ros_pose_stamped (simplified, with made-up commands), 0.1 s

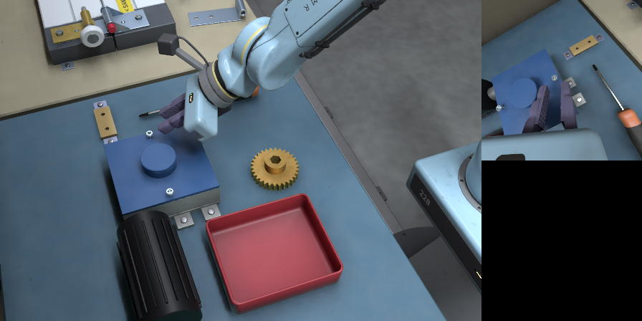R 601 -223 87, 75 -26 -61, -32 -95 0, 20. Camera 695 354 698, -22 -58 -78, -94 35 0
pose: {position: {x: 0.6015, y: -0.2230, z: 0.0871}, orientation: {x: 0.886, y: -0.147, z: 0.433, w: 0.073}}
gripper: {position: 0.0198}

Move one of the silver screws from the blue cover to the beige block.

pose: {position: {x: 0.6125, y: -0.2162, z: 0.0881}, orientation: {x: 0.884, y: -0.158, z: 0.432, w: 0.079}}
